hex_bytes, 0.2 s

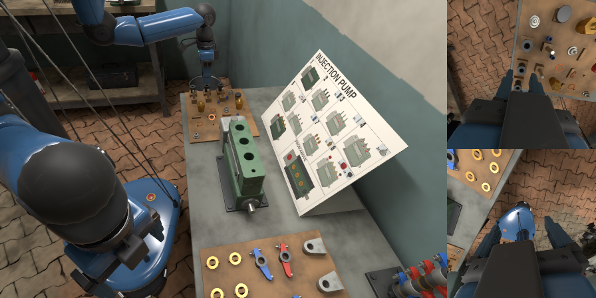R -136 408 124, 0 100 0, -56 0 -83, 94. L -54 502 842, 0 100 0, 17 0 -98, 36. Base. Camera 590, 2 74 67, 100 -3 0

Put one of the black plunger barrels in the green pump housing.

8008008008008008000008048028948008008009DC800800800
